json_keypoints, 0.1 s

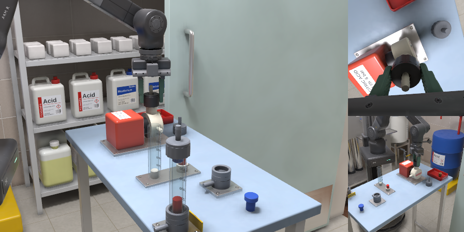R 575 129 138, 0 0 -100, 100 -3 0, 47. Camera 419 -1001 470, 19 93 -32, 98 -19 1
{"arm": {"points": [575.4, 129.6, 258.0, 541.5, 130.5, 138.1, 608.7, 128.2, 137.9]}}

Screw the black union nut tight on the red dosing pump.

{"arm": {"points": [575.2, 130.2, 258.3, 548.3, 137.7, 138.2, 602.6, 123.0, 138.3]}}
